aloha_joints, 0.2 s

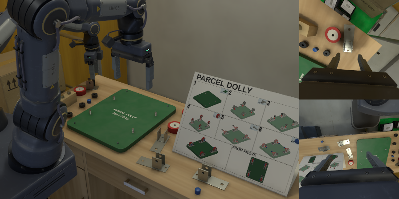R joints -15 -7 -16 109 -23 78 4, 325 -305 1072, 0 0 -100, 0 100 0, 110. L joints 1 65 5 51 -27 66 -49, 647 189 829, 0 0 -100, 89 46 0, 56. Torso joints 497. Base. Camera -411 -912 1550, 70 52 -50, 59 -81 -2
[0.016, 1.143, 0.091, 0.895, -0.473, 1.159, -0.861, 0.51, -0.270, -0.130, -0.282, 1.911, -0.393, 1.369, 0.073, 1.00, 0.497, 0.000, 0.000, 0.000]

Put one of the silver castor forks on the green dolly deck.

[0.041, 1.089, 0.086, 0.993, -0.477, 1.111, -0.863, 0.51, -0.270, -0.129, -0.282, 1.910, -0.393, 1.368, 0.073, 1.00, 0.497, 0.000, 0.000, -0.001]
